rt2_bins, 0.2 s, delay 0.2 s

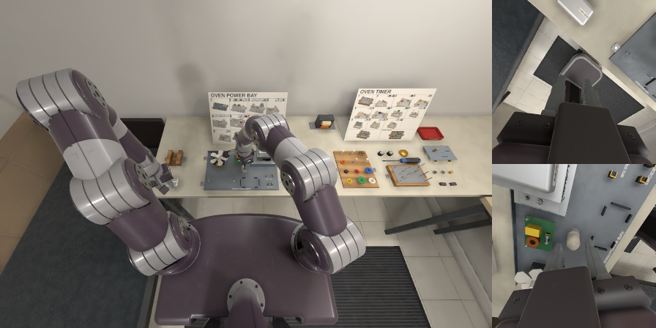R 480 5 84, 0 0 -100, -90 -44 0, 37. L 307 327 206, 0 0 -100, 47 -88 0, 29. Base. Camera 10 2 910, 50 0 -87, -1 -100 0

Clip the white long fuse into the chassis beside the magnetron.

0 126 99 139 128 128 143 155 128 128 128 128 128 128 175 128 128 128
